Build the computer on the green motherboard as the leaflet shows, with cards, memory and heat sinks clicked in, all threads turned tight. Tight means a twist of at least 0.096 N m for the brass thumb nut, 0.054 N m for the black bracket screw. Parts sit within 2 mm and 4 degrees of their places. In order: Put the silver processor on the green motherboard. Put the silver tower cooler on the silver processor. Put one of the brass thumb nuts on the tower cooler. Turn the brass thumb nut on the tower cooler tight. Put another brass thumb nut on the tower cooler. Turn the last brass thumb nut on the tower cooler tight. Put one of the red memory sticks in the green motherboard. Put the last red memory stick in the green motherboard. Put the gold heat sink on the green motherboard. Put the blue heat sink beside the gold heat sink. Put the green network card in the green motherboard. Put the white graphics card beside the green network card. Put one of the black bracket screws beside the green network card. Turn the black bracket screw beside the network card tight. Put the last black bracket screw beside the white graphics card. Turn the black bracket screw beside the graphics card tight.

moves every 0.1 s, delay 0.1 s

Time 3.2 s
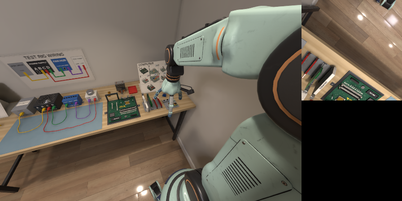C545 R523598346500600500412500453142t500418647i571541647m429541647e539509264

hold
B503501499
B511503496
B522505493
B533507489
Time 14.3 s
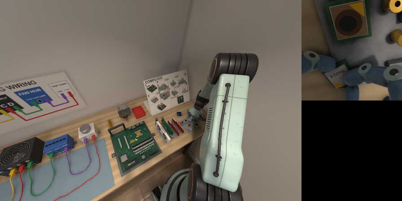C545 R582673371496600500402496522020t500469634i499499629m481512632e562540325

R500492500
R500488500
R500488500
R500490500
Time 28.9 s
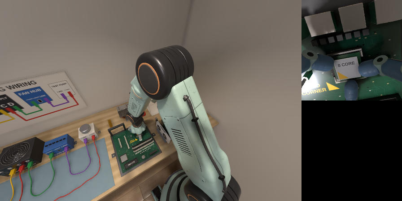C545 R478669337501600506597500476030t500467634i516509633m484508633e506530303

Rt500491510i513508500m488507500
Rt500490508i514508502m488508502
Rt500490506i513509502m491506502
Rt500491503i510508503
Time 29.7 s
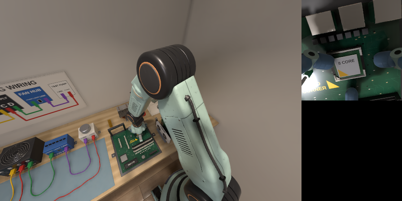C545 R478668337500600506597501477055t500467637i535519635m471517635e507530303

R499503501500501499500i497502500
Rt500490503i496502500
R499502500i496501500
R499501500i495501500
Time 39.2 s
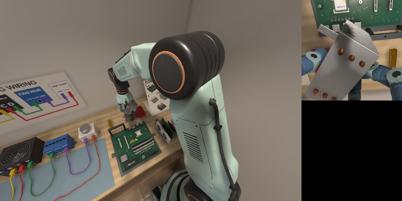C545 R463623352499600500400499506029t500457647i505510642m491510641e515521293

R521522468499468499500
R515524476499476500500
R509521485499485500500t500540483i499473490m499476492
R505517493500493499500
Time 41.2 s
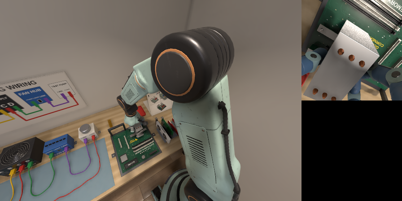C545 R473644336502600502414503450029t500456646i505510642m491510642e515520291

Rt500501500i499500500m501500500
Rt500498500i502501500m498501500
Rt500496500i504502500m496502500
Rt500491500i518507502m482508502
Rt500482500i539518503m466515504
Rt500488500i533513504m472512504
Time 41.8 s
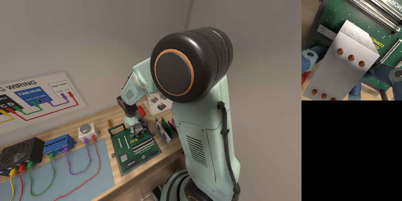C545 R473645336502600502414503450041t500451647i510513643m485513642e515520291

Rt500498500i521507502
Rt500507500
Rt500509500
Rt500508500
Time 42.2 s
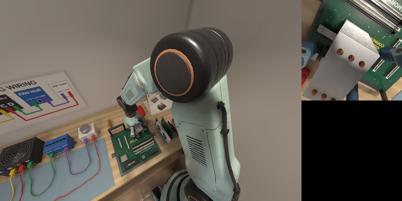C545 R473645336502600502414503450088t500442647i542525647m458525646e515520291

Rm499500500
hold
hold
R500497500t500506500i495497500m505497500
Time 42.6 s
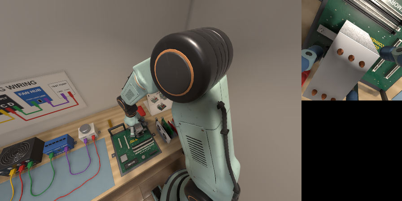C545 R473645336502600502414503450083t500450647i543525647m457525646e515520291

R500494500t500512500i490494500m510494500
R500490500t500512500i490494500m510494500
R500486500t500499500i490494500m510494500
R500480500i490494500m510494500
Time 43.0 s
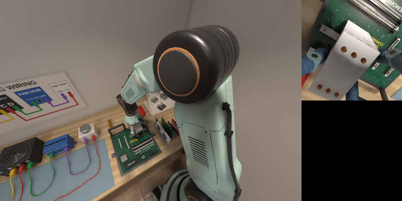C545 R473642336502600502414503450064t500457647i534520647m466519646e516519290

R500477500i489493500m510494500
R507479501500502500500i489493500m510494500
R517484503501505499500t500501500m508496500
R530493506501509498500t500511498i491495496m509495496
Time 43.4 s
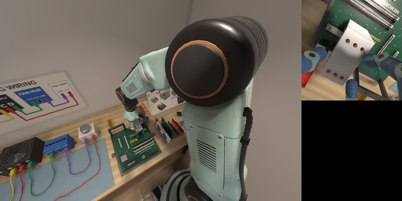C545 R475633336502600502412503452048t500454647i521512647m478513647e520516286

R539502508501513498500t500505500i496498500m504498500
R546509509502515498500t500512500m502499501
R550513509502516497500t500511501
R550514509502516497500t500512500
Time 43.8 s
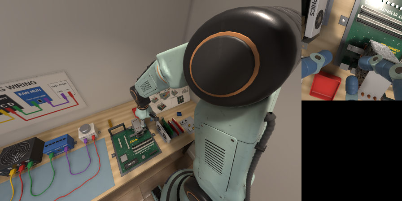C545 R493634339505600504405506470033t500465647i516510647m483510646e526514283

R552514510503516497500t500513500
R552514510504516497500t500508497i490494495m511494495
R552514510504516497500t500518491i476486484m524486484
R553514510503516497500t500504499i496498498m504498498
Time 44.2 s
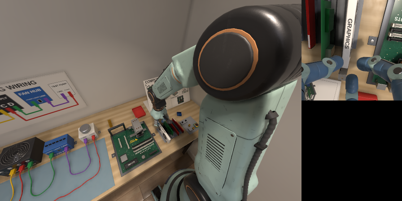C545 R515640344509599506401510494014t500480645i511506644m489507644e530514285

R551514510503516497500t500509497i493496496m507496496
R551514510504516497500t500493504i507506505m493506505
R551514510504516497500t500495504i510507505m490506505
R551514510505516497500t500494504
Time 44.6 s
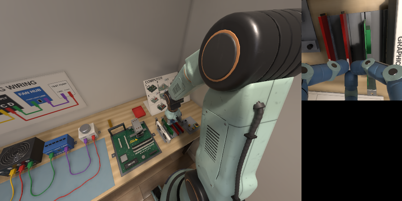C545 R538646348514599508402512518007t500485644i509504643m491504643e534515290

R551514510505516497500
R552514510505516498500m498502501
R550515510504515498500
R541516509504513498500
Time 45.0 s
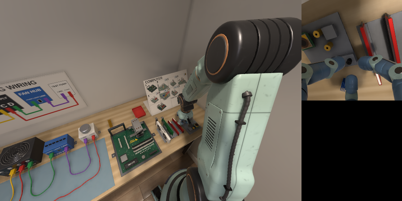C545 R561652352518598510410513541021t500481647i516509647m484509646e540518297

R531515507503510498500
R520513504502506498500
R510510502502503499500
R503505501
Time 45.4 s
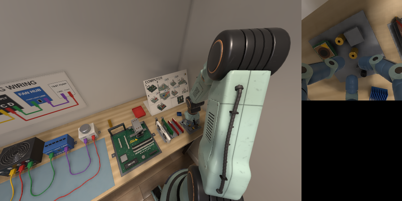C545 R573659355521597511416512553022t500481647i516509647m484510647e546523306

hold
hold
R501505501
R502511502
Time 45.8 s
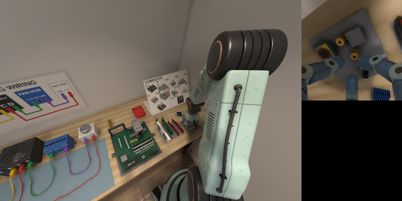C545 R573660355522597512416512554022t500481647i516509647m484510647e546523307

R502516502
R501518501
R500514500
R500509500499500500500
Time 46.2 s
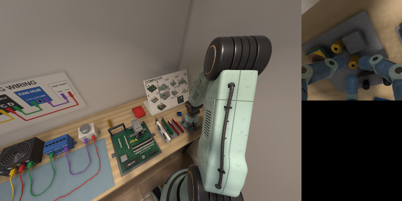C545 R574667355522597511417513554022t500481647i516509647m484510647e548527312

hold
R500501500500500500500
hold
hold
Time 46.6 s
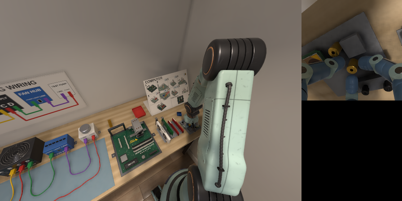C545 R574668355522597511417513554022t500481647i516509647m484510647e548528314

Rt500505500i496498500m504497500
hold
Rt500505500i495497500m505497500
Rt500504500i495497500m504498500
Rt500504498i495497497m505497497
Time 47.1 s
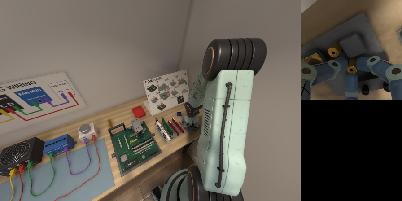C545 R574668355522597511417513554012t500486647i513507647m488507647e548528314

Rt500508495i490494493m511494493
Rt500513492i484491489m516491489
Rt500512494i485492491m515492491
Rm514492492
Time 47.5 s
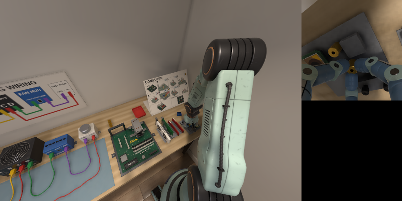C545 R574668355522597511417513554008t500488645i511506646m490506645e548528314

hold
Ri485491491
hold
hold
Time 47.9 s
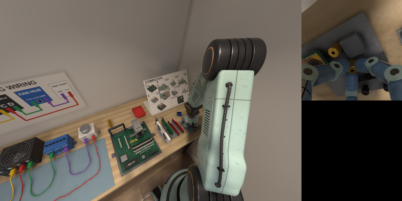C545 R574668355522597511417513554008t500489646i511507646m490506645e548528314

R500497500
R500492500
R498485499
R495479499
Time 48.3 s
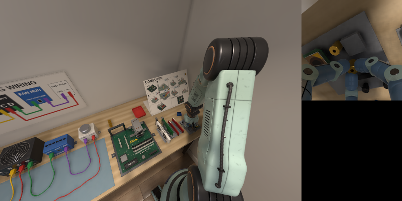C545 R574666355522597511416513553008t500489646i511506646m490505645e548527313

R486475497500499500500
R476476495
R465479492499498500500
R457483490
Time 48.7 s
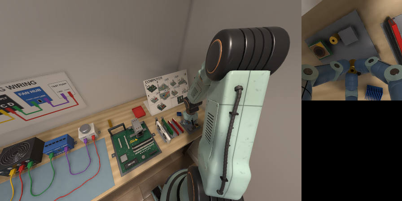C545 R566655354522597511416513553008t500489646i511506646m490505645e542520301

R453485490499498501500
R451485489499498501500
R451485489499498501500
R450485489499498501500
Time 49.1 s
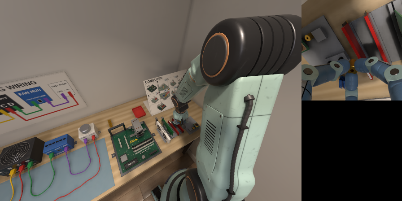C545 R545648349522597511414513550008t500489646i511506646m490505645e535516291

R451485490499498501500
R452485490499497501500m514494492
R452486490
R451485489499498502500
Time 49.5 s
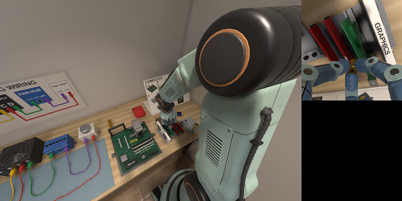C545 R524641344521597511412513546008t500489646i511506646m490506645e531514285

R450485490499498502500
R450485490499497501500
R451486490
R451486490499498501500
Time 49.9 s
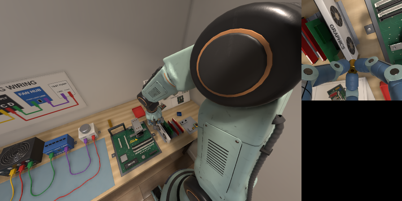C545 R505636340520597511411513544008t500489645i511506646m490506645e528514282

R450485490499498501500
R451485490500498501500
R452486490500498501500
R454488490499498501500
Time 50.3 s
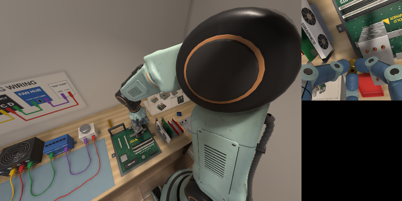C545 R484629336519597512410513541008t500489645i511506646m490506645e523515282

R460496492499498501500
R469507494499498501500
R482521496
R491532498i484491490m513492492
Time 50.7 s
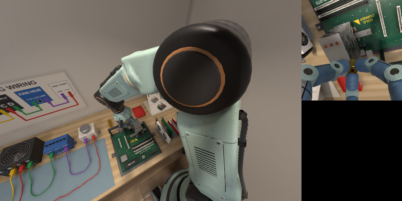C545 R467627332518598512408512538008t500489645i511506646m490506645e515518284

R497539499
R500542499
R501539500
R501534500
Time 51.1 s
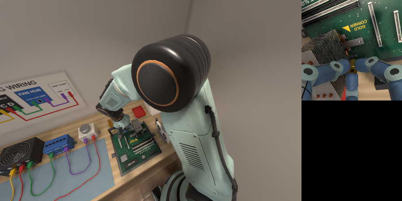C545 R464643331518598511408513538008t500489645i511506646m490506645e506523289

R501526499
R500516500
R500508500
R500502500
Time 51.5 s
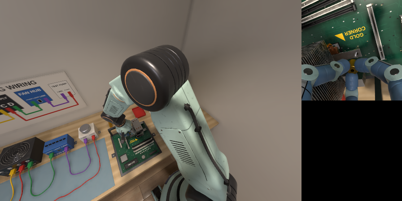C545 R464655331518598511408512538008t500489645i511506646m490506645e500528293

hold
hold
R500502500499500502500
R500505500498500503500
R501507500498500502500
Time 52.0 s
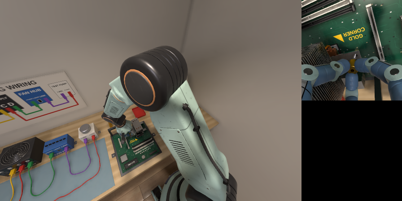C545 R464656331516598511408511538008t500489645i511506646m490506645e501528293

R501507500498500502500
R500507500
R500506500
R500504500500503500500
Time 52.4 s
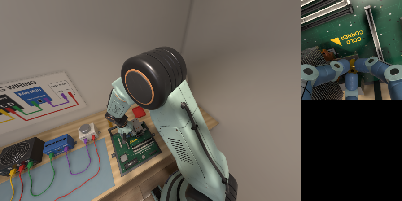C545 R464659331514599508408510538008t500489645i511506646m490506645e500529295

R500503500500506500500
R500502500500511500500
R500501500501514501500
R499500500501514501500
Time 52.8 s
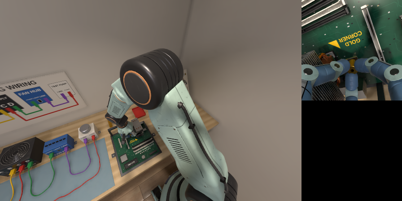C545 R465660331514599507412510546008t500489646i511506646m490506645e499530296

R499500500501510500500
R500501500500505500500t501510495m513494493
Rt501508496i486493492m511495495
Rt501509495i485492491m512495494
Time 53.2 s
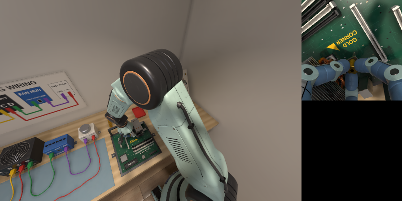C545 R464660331515599506419508559008t500489646i511506646m490506645e499530296

R499500500t501511494i485492490m514494492
R499500499500500499500t501508496i488493493m511495494
R499500499502500498500t500503499i496498498m504498498
R498501499504500496500t500499500i501501500m499500500
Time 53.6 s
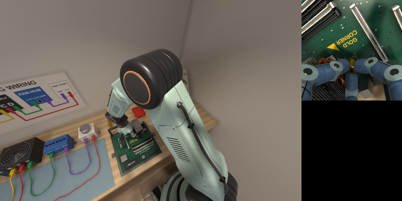C545 R465660331515599506420509559008t500488646i510506645m489506646e499530296

R498501498506500493500t500497500i503502500m497502500
R497502498508499491500t500495500i504503500m496503500
R497502498510499489500t500491500i508504501m493505500
R497501498510500489500t500493500i506503501
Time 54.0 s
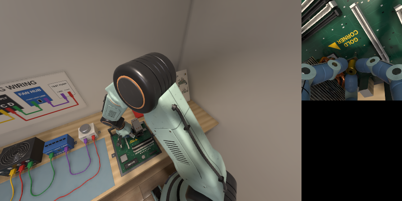C545 R464661331524596514420511559015t500485646i513508645m486508646e495532295

R497501498510500489500m496502500
R498502499508496488500i502501500m499501500
R499501499497479487500
R500500499485461485500i501500500
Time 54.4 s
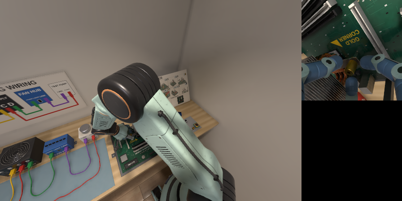C545 R463661331539588527421516559028t500478646i519511646m480511646e487537292

R500499500479453484500
R500500500477450483500
R500501500477450483500
R500501500477452484500
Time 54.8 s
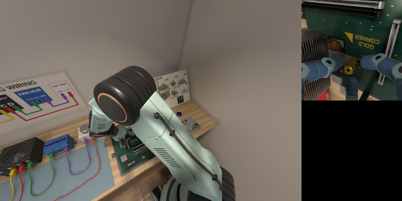C545 R463661331541586530411545493029t500478646i519511646m481511646e486537292

R500500500477451483500
R500500500477451483500
R500500500477451483500
R500500500477451484500
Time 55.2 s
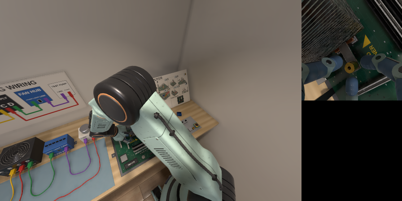C545 R463661331541586529464545418029t500478646i519511646m481511646e486538292

R500500500477452484500
R500500500478452484500
R500500500478451484500
R500500500477451483500
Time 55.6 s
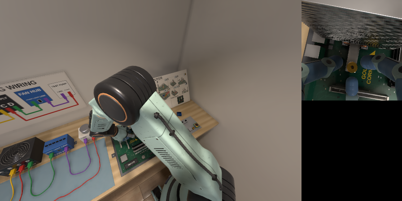C545 R463661331541586529529518406029t500478646i519511646m481511646e486537292

R500500500477451483500
R500500500478454484500
R500500500487472491500
R500500500495489497500
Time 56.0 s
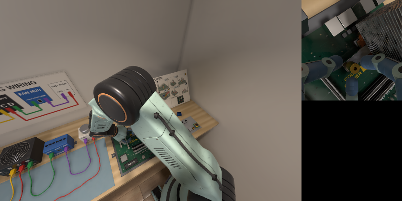C545 R463661331541586529583478449029t500478646i519511646m481511646e486538292

hold
hold
R501500502497501503500t500505500i496498500m505497500
R503501503495501505500t500511500i490495500m510494500
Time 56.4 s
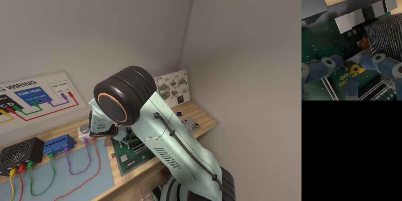C545 R463661331541586530587473459029t500478646i519511646m481511646e486537292

R503501502497500504500t500503500i499499500m501499500
R501500500499500502500t500504498i494496497m506496497
Rt500508496i489493494m511493494
R500500500501504501500t500511496i485492493m515492493
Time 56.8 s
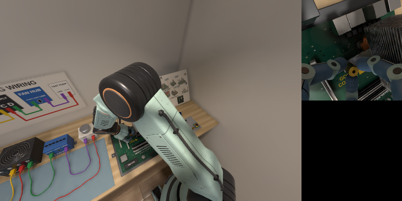C545 R464661331536590525588476459014t500485645i514508646m487507645e489536293

R500500500508521506500m512493494
R499500500516539511500t500506498i488494494m510494495
R499500500519548513500t500506497
R499500500520551514500t500507496i486494492m511492493
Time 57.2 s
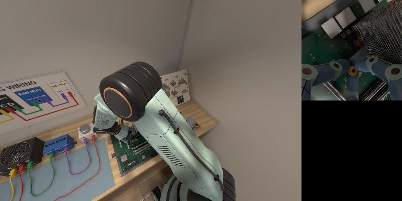C545 R464661331536590525567494426010t500488645i513506646m490507645e489536293

R500500501520550513500t500508496m510492494
R500500501520550513500m509491494
R500500501520550513500i487495493m508490494
R500500501521551514500
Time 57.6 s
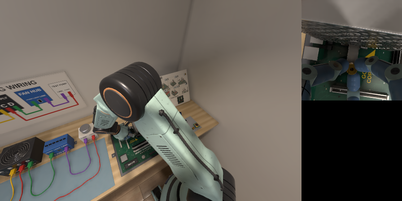C545 R464661331536590524496528404009t500487646i512506645m491508645e489536293

R500500501521550514500
R500500501521551514500t500510495i489496495m507489495
R500500501520550513500
R500500500520550513500
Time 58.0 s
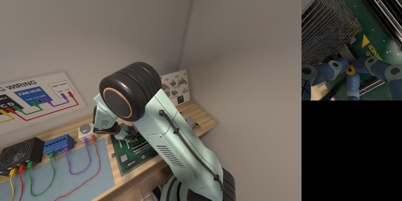C545 R464661331536590525435543438009t500486646i511505644m491507644e489536293

R500500500520550514500
R500500500521551514500t500511494i491496497m506490495
R501500501520550514500
R501500501520550514500t500512493i492496496m508490493
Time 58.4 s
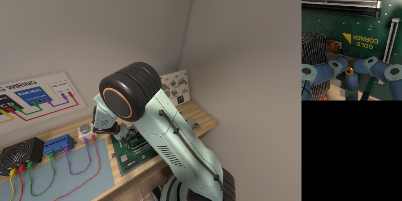C545 R464661331536590525407534513009t500486647i510505644m490506646e489536293

R501501501520551514500
R501501501521551513500
R500500501521551513500t500510495i493496497m511490492
R500500500520550514500
